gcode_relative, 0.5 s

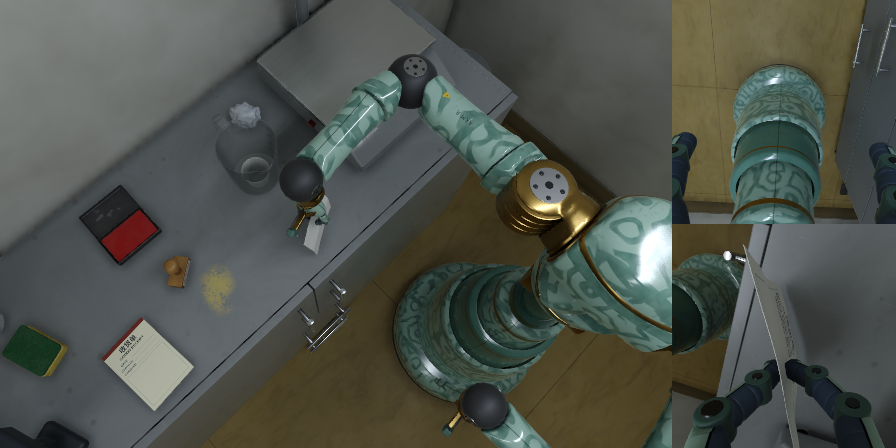R 273 -419 133, -3 9 -100, 36 -93 -10, 0, tips 0 -5 98, 0 5 98. L 303 -5 26, 0 0 -100, 0 -100 0, 83, tips 0 50 96, 0 -49 97. Camera 447 -188 1015, -21 -22 -95, -72 69 0

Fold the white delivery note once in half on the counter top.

T1 G91 G1 X-2.0 Y-32.5 Z3.6 A16.9 B6.5 C1.1 S0.2
